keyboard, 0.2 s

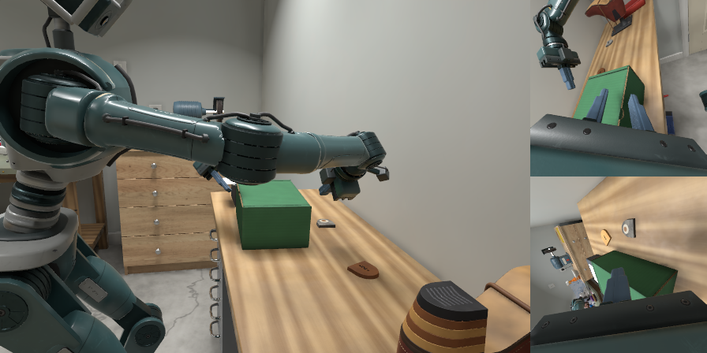R 159 251 835, -23 63 74, 17 77 -61, 0. L -74 243 865, 59 45 -66, -69 71 -13, 37. Base. Camera 387, 1 25 97, 100 -3 0

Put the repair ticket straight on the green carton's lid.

R> d2 r2 s2 L> a1 r2 w1 x9
